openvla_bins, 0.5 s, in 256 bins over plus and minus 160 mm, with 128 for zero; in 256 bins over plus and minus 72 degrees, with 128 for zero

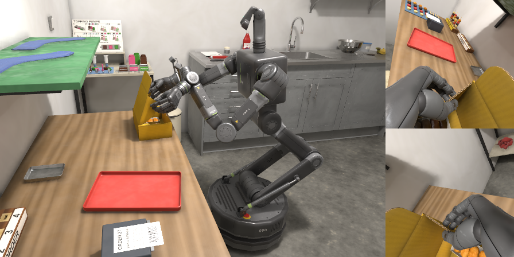R -234 -189 1433, -67 58 -47, -62 -9 78, 6, tips 13 36 124, 21 55 126, 3 58 128, -13 55 123, -28 48 109. L -176 -107 1259, -91 40 7, -17 -54 82, 1, tips 17 -39 124, 21 -56 127, 4 -54 125, -12 -51 120, -27 -50 109. Base. Camera 595, 2 -91 -42

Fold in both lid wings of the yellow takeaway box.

137 138 146 130 119 124 0 129 128 128 128 129 128 129 125 127 128 128 127 128 128 128 143 145 131 121 128 125 1 127 129 129 128 130 128 128 127 129 128 128 128 128 128 128 128 128 128
